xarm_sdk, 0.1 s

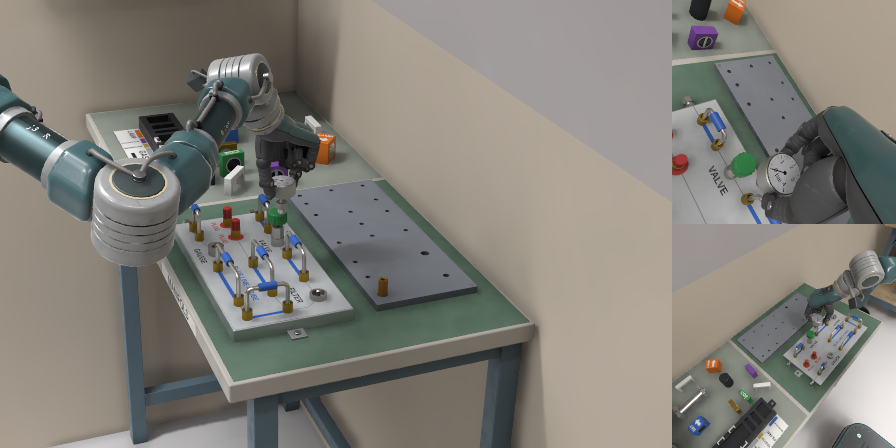R 538 -137 124, 0 0 -100, 88 48 -1, 22, tips 15 21 124, 15 72 125, 7 44 63, -10 42 56, -22 42 51. Base. Camera 8 -1581 840, 35 82 -45, 92 -38 2
arm.set_servo_cartesian([537.6, -137.0, 123.6, -179.7, 0.1, 118.6])
arm.set_gripper_position(194)
arm.move_thumb(14.9, 21.2, 124.3)
arm.move_index(15.2, 71.8, 125.4)
arm.move_middle(6.6, 44.3, 62.8)
arm.move_ring(-10.4, 42.2, 56.3)
arm.move_little(-21.8, 41.8, 51.2)
base.move(0.0, 0.0, 0.0)

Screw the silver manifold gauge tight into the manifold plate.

arm.set_servo_cartesian([485.0, -120.8, 121.2, -179.3, -0.1, 118.7])
arm.set_gripper_position(61)
arm.move_thumb(16.1, 38.8, 120.4)
arm.move_index(17.3, 54.1, 121.3)
arm.move_middle(6.6, 44.4, 62.7)
arm.move_ring(-10.6, 42.4, 56.1)
arm.move_little(-21.0, 40.9, 51.8)
base.move(-0.1, -0.1, 0.0)
